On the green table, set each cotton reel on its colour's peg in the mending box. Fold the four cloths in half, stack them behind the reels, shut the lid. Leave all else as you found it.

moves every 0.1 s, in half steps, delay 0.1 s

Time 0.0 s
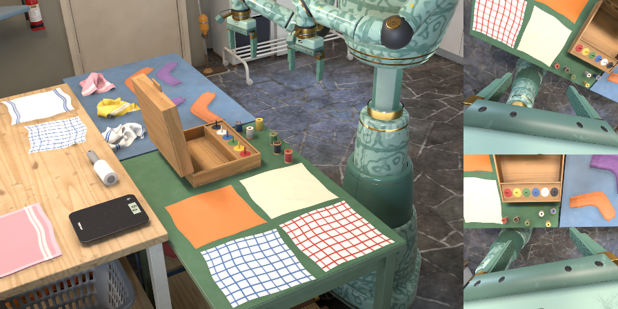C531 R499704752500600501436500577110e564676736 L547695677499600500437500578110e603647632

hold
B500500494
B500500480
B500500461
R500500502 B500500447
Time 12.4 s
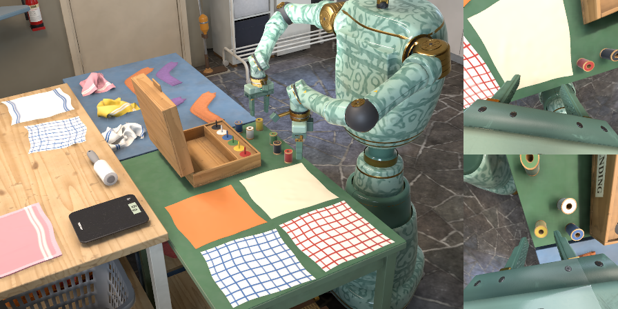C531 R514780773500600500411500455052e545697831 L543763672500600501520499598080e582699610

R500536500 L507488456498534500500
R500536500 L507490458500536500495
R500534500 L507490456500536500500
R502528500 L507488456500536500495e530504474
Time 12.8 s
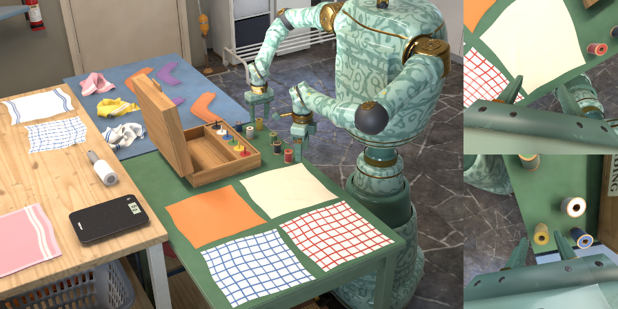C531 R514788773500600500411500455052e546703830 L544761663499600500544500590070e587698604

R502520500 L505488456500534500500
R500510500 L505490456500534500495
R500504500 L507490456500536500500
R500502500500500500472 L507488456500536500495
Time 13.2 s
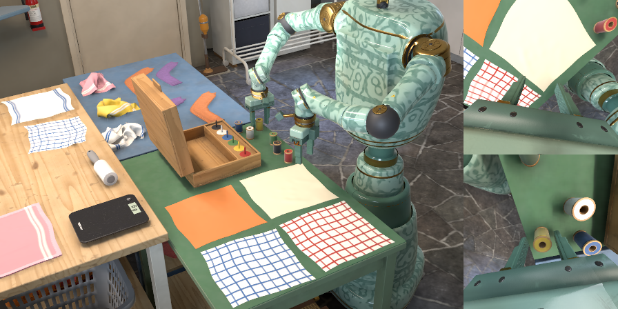C531 R514791773500600500411500455052e546705829 L544759655499600500563500578060e592698600

L507488456500536498500
L505488456498534498496
L505490460498532500500
L504492466500528500500
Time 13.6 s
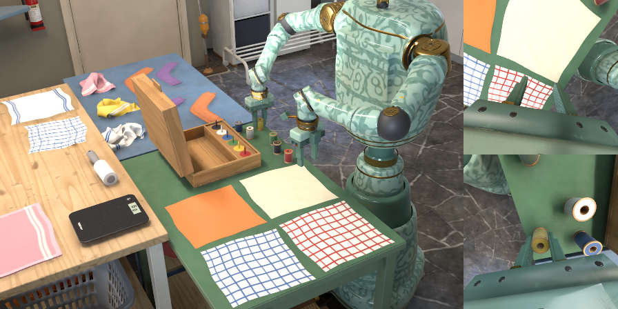C531 R514792773500600500411500455029e546705829 L546756644500600500582500557051e599697594

R500498500500500502492 L504494476500520500500
L503494484500512500500
hold
hold
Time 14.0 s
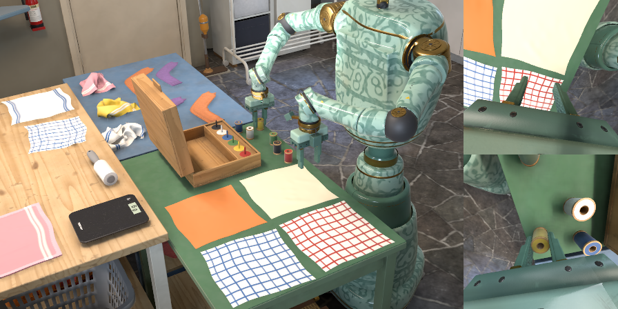C531 R514791773499600500411500455029e546705829 L546755640500600500589500545051e602697593

hold
R500490500
R502478500 L500500500
R502456500
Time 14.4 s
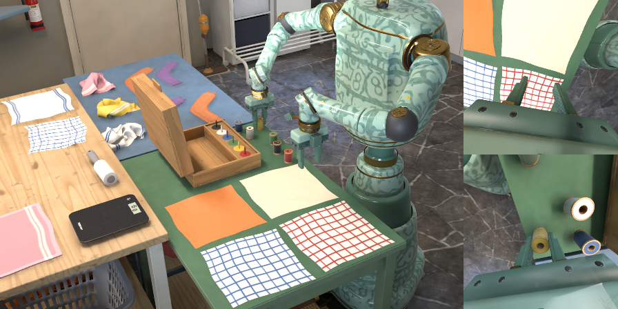C531 R514790773499600500411499455029e546705830 L546755640500600500589500545051e602697593

R502436500
R500418500
R502410498
R499406492500500498500
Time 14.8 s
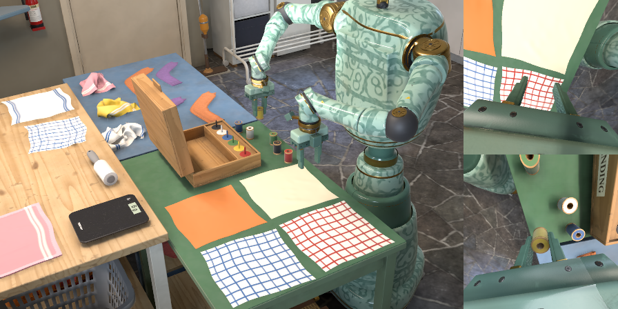C531 R514774773499600500411499455029e544691832 L546755640500600500589500545051e601697593

R495412482
R485428457
R478450432
R471476418
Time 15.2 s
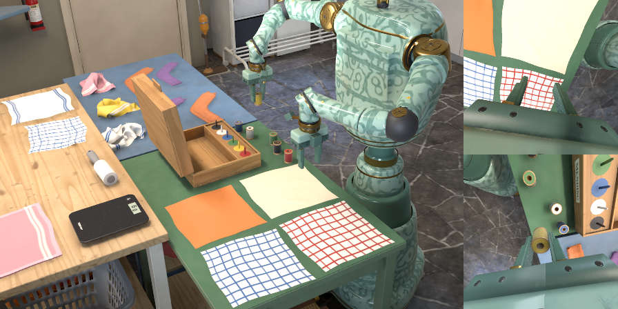C531 R512760767500600500411500454029e543690832 L546755640500600500589500545051e601697593

R468492410
R468498408500502500500
R468498408
R468498410
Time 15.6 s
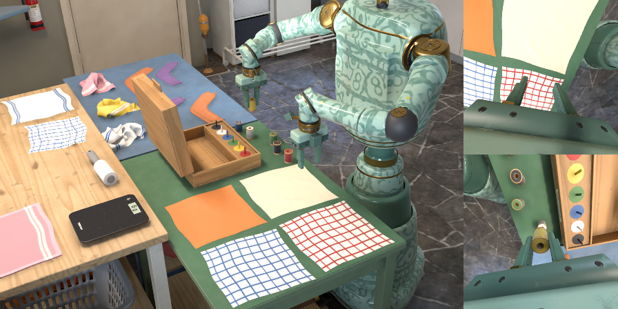C531 R504758746500600501411500455029e530712812 L546755640500600500589500545051e601697593

R468498410
R470498410
R470500412
R471500420
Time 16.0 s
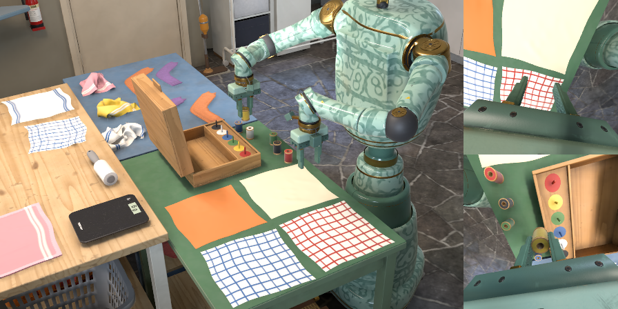C531 R497758727500600501411500455029e522717793 L546755640500600500589500545051e601697593

R474498430
R483498451
R492500471
R497500488
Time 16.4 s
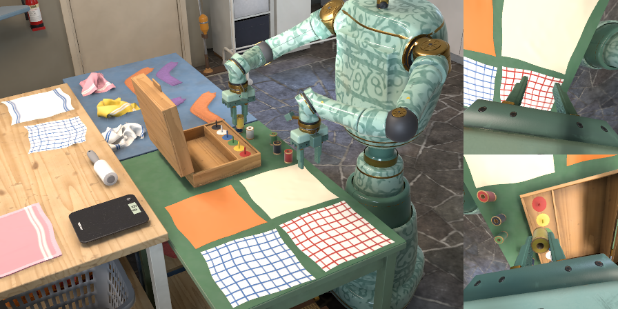C531 R493758716500600500411500455029e518717782 L546755640500600500589500545051e601697593

hold
hold
hold
R500506500
R498514500e506516494
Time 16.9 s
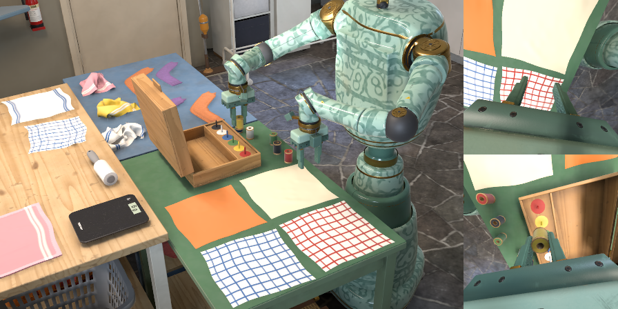C531 R493758715500600500411500455029e518717781 L546755640500600500589500545051e601697593

R496526498e511524491
R496536496e515526491
R496542496e517526491
R498540498e516526493
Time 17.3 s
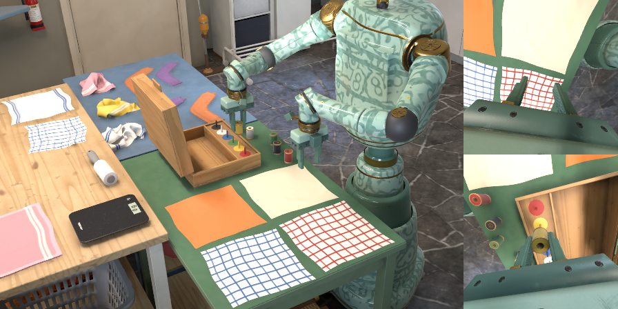C531 R492765715500600500411500455029e521723779 L546755640500600500589500545051e601697593

R498530500
R500518500
R502508500
R502502502
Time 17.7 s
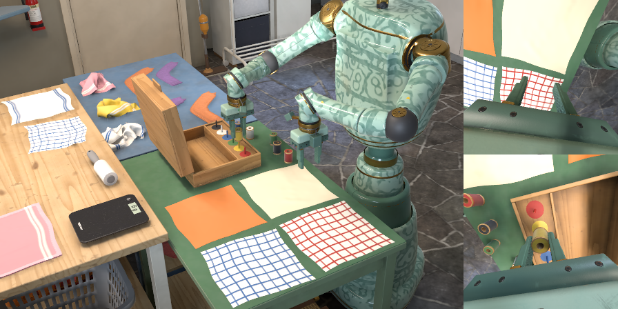C531 R492770714500600500411500455029e523726778 L546755640500600500589500545051e601697593

hold
hold
R500500500
R500504500
R500508500
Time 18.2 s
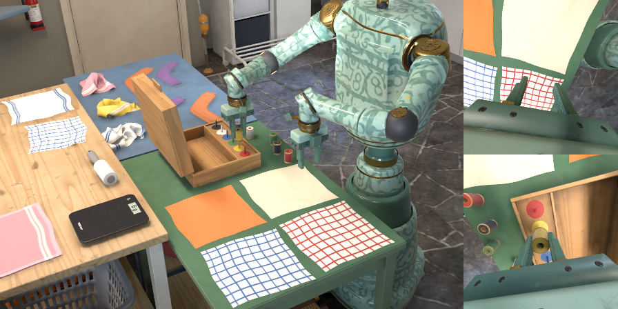C531 R492770715500600500411500455029e523726779 L546755640500600500589500545051e601697593

R502508500
R500508500
R500510500
R500510500
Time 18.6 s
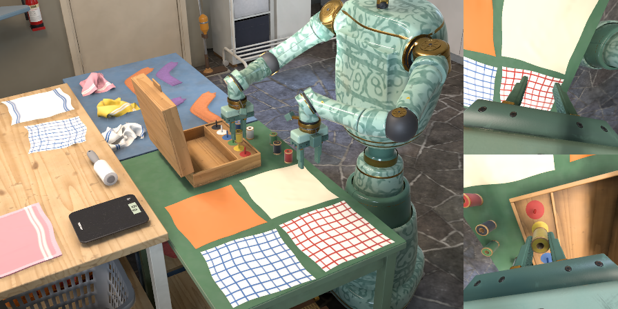C531 R492772715500600500411500455029e524726778 L546755640500600500589500545051e601697593

R500496500
R500492500
hold
hold
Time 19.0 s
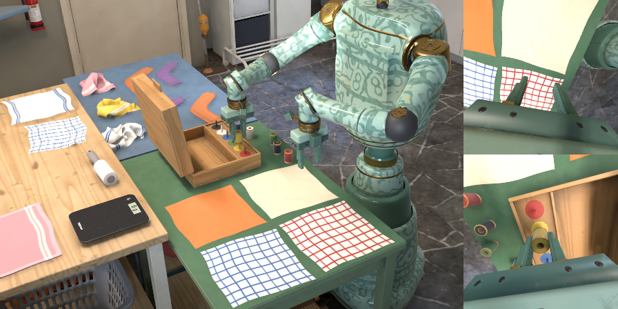C531 R492772715500600500411500455029e524726778 L546755640500600500589500545051e601697593

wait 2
R502500500
R504500502
R504502502
R502506502
R502510502
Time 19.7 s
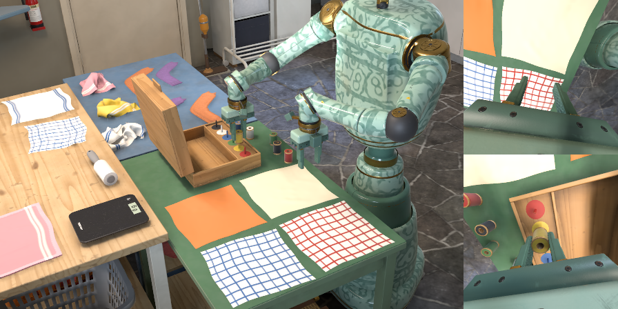C531 R492773715500600500411500455029e524727779 L546755640500600500589500545051e601697593

R500510502
R500510500
R500510500
R502510500
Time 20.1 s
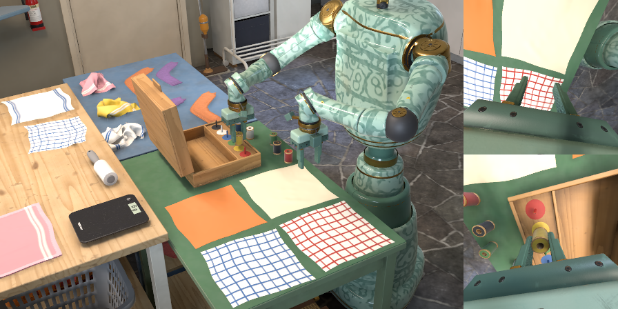C531 R492775715500600500411500455029e525728779 L546755640500600500589500545051e601697593

R500510500
R500512500
R500510500
R502508500
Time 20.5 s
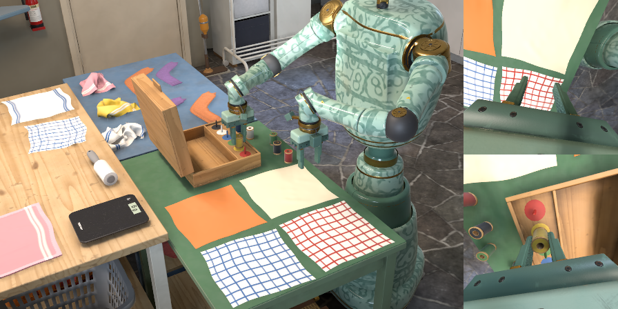C531 R492778715500600500411500455029e526729778 L546755640500600500589500545051e601697593

R502506500
R502506500
R500506500
hold
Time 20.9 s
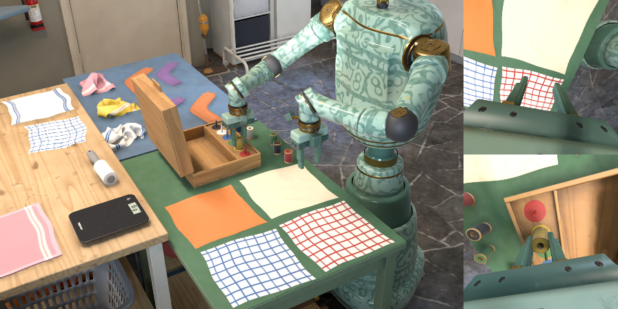C531 R492779715500600500411500455029e526729778 L546755640500600500589500545051e601697593

R500498500
hold
hold
hold
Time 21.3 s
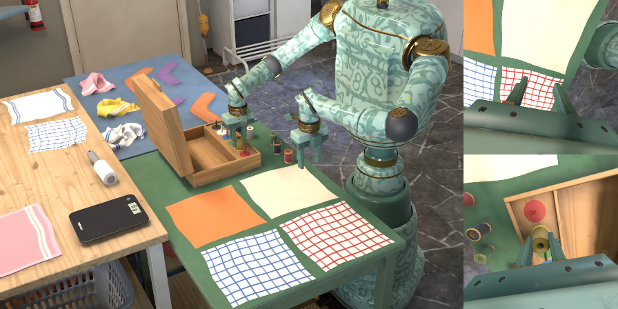C531 R492779715500600500411500455029e526729778 L546755640500600500589500545051e601697593

hold
hold
R500500500500500500515
hold
